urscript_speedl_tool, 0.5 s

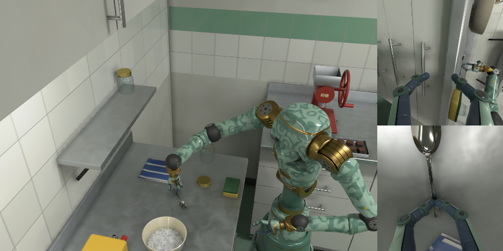R -71 1105 1155, 0 100 0, -92 0 -38, 0, tips 0 -12 95, 0 -3 95. L 261 1129 972, -90 39 19, -38 -92 8, 30, tips 0 21 97, 0 -20 97. Camera 1118, 0 55 84, 100 1 0

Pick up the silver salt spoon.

speedl(in_tool([0.003, -0.054, 0.002, -0.02, 0.01, 0.59]), a=5) # right
rq_move(255) # right
set_thumb([0.000, 0.000, 0.000]) # right
set_index([0.000, -0.004, 0.000]) # right
speedl(in_tool([0.000, 0.000, -0.001, 0.00, 0.00, 0.00]), a=5) # left
rq_move(162) # left
set_thumb([0.000, 0.000, 0.000]) # left
set_index([0.000, 0.000, 0.000]) # left
